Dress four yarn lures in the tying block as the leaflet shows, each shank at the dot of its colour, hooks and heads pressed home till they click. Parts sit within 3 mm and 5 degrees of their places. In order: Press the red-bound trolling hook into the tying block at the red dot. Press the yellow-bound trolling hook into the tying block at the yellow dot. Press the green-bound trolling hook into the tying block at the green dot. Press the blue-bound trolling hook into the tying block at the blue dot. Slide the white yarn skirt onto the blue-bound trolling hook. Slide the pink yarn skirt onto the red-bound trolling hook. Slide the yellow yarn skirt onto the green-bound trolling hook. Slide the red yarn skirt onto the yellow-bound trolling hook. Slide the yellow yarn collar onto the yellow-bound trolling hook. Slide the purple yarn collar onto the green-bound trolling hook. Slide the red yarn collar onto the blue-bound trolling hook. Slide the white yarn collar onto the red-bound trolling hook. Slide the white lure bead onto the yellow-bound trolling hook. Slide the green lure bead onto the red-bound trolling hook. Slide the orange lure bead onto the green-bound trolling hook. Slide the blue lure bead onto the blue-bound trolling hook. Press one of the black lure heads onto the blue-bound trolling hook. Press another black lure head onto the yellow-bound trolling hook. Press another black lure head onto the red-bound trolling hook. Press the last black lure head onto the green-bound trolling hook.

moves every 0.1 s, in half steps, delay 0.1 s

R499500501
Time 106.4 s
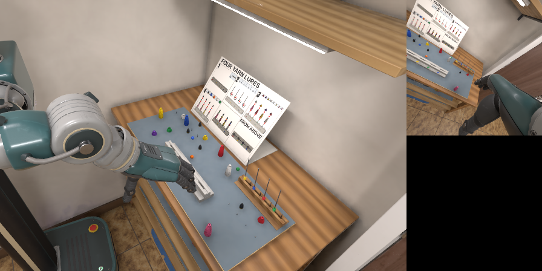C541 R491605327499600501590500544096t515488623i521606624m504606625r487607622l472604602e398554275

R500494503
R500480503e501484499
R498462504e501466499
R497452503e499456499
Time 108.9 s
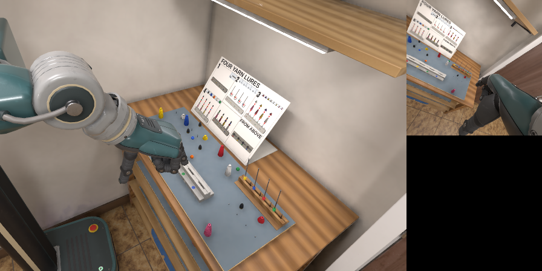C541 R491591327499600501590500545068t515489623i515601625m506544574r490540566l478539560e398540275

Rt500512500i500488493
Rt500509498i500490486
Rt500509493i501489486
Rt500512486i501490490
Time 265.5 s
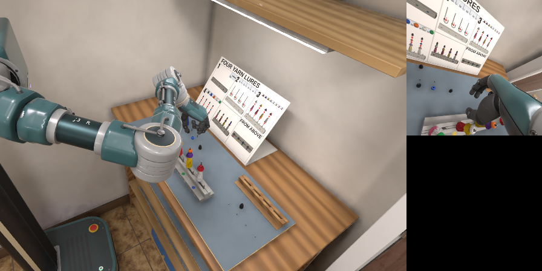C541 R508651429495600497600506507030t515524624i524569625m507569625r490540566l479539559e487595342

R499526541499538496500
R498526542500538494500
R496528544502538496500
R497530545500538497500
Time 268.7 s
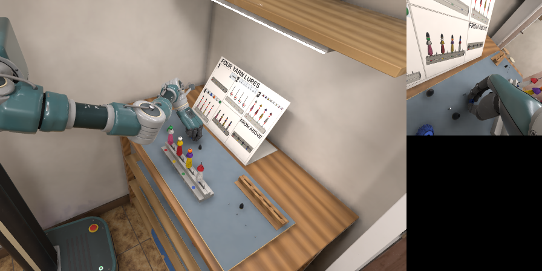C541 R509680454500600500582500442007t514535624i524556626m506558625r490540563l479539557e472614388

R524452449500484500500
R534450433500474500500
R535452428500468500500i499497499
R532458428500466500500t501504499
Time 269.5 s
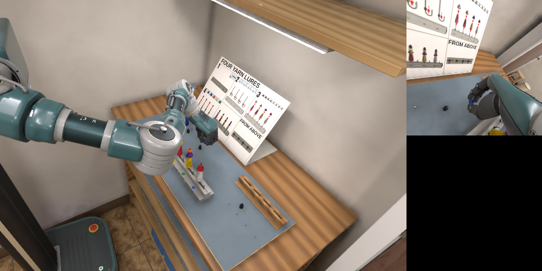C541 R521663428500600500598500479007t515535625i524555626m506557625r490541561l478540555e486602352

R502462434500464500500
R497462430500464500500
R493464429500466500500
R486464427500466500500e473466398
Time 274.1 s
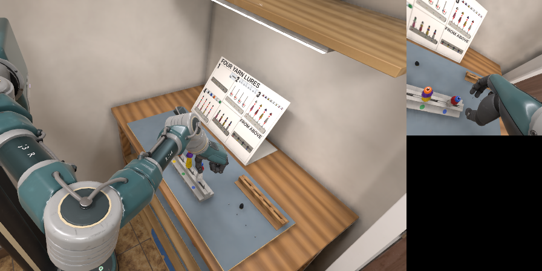C541 R523652381494600501594505534033t515523624i524571625m506571625r490540566l479539559e468587296

R569556460497500494500
R578556482
R580554496500500494500
R575550506500500494500
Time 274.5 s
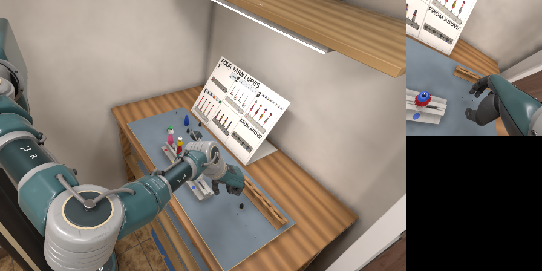C541 R538664371497600500594503534033t515523624i524571625m506571625r490540566l479539559e469590297

R562544506499500496500
R544536507
R525528504
R508514503
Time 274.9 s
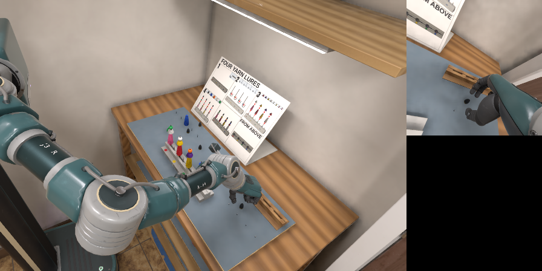C541 R552674372499600500594501534033t515523624i524571625m506571625r490540566l479539559e475595307

R500502503500500497500
hold
hold
R499510501t500502500i500498500m501498500
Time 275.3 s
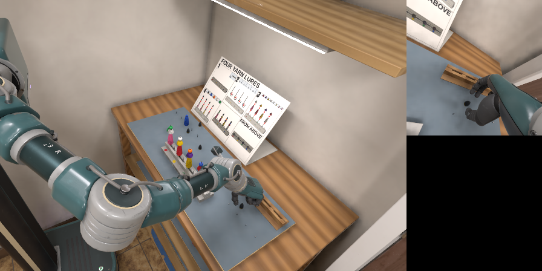C541 R553676373500600500594500534033t515523624i524571625m506571625r490540566l479539559e475596308

R499522501t500505500i500496500m501495500
R497526500
R496520501t500504500i500496500m500495500
R496514501t500504500i500496500m500495500
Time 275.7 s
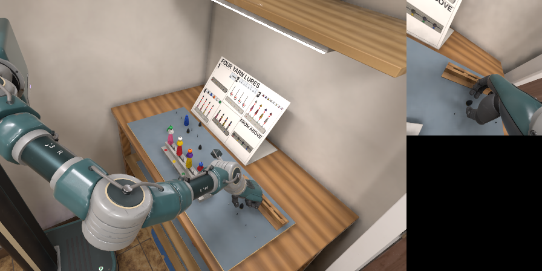C541 R553679373500600500594500534026t515527624i524568625m507567625r490540566l479539559e476598309

R497508503i500496500m500495500
R499504501t500504500i500496500m500495500
Rt500504500i500496500m500495500
Rt500504500i500496500m500495500
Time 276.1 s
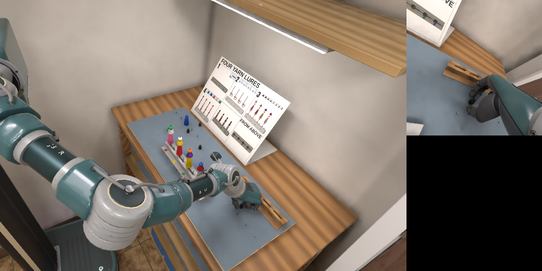C541 R553682373500600500594500534016t515531624i524563625m507561625r490540566l479539559e476599310

Rt499504500i499495500m500495500
Rt499504500i499495500m500495500
Rt500499500i500495500m499500500
Ri500495500
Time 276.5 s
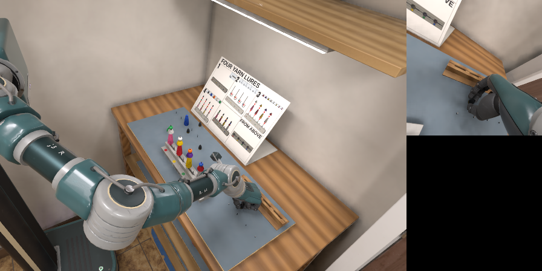C541 R553682373500600500594500534008t515534625i524557625m507557626r490540566l479539559e476599310

Rt500505499i500499500m500497499
R496496501t501512497i499498499m500494498r500500498l500500499
R496484501r500500497l500500497
R494468503t501511497i499496498m499494497l501500497
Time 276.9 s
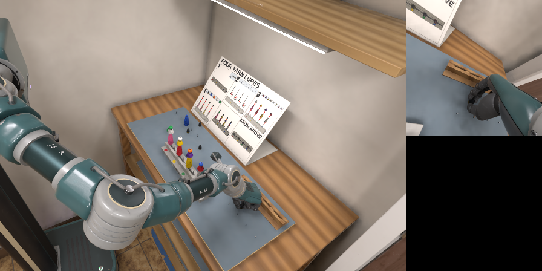C541 R553682373500600500594500534006t515535625i524556626m506556626r490540565l479539559e476599310

R486444505t500511497i499494498m499493497r500500497e495474483
R475426511t500512496r500500497l501501498e494468478
R458416519t500513496i499494498m500492497l500500498e490468474
R443418526501500499500r500500497l500500498e487470471
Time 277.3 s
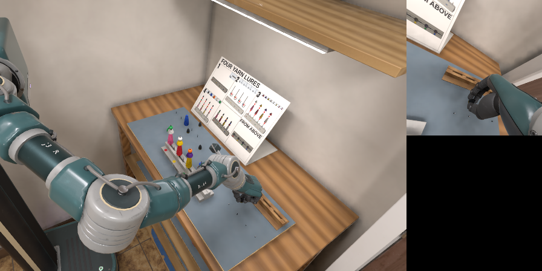C541 R551671374500600500594500534004t516536624i524555625m506555626r490540562l479540556e475594306

R430426533500500497500t500514495i498494497m500491496l500500498
R420438537500500497500t501516494m500490495r500501497l500501498
R416444540t501517494i498493497l500501498
R416450540501500499500m499490495
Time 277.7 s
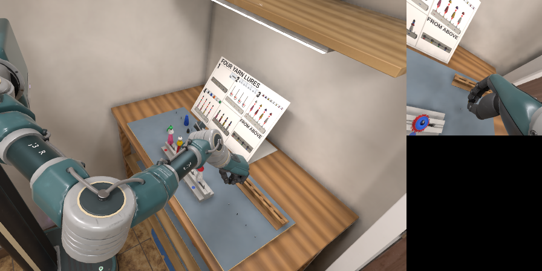C541 R538656380502600500594498534004t516536624i524555625m506555626r491540559l479540553e472589300

R418458541t500516494r499501499l500501499
R426464537500500497500
R442476528
R458488519r500501499
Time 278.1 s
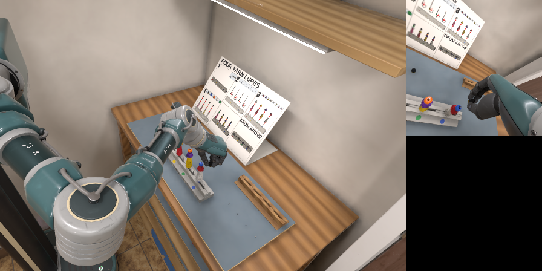C541 R521647388504600501594496533004t516537624i524555625m506555626r490541557l478541551e471587299

R478496511t499513495i499494498m500491495
Rt499510496i499495498m500492496r500501499
Rr500501499
Rt499511496i499496498m499493496
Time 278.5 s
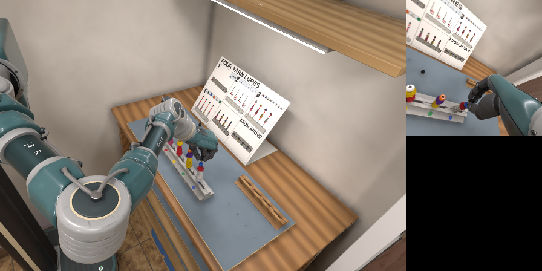C541 R516645390504600501594496533004t516536624i524555625m506555626r490542556l478541551e471588300

R497500500499500501500t499512496i499497499
R497502500496500501500
R497506500493500501500
R497508500
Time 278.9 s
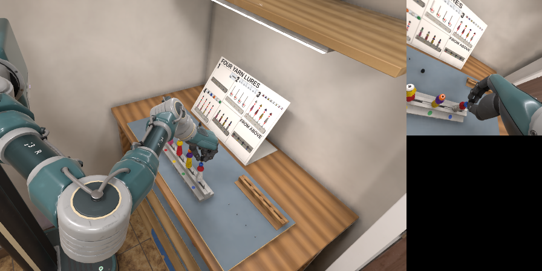C541 R516646390504600500594497533004t516536624i524555625m506555625r490543556l478541551e472588300

R497508500
R497510500
R497512500t498511497i499496499
R497514500t498512496i499495498m500492496e500498500
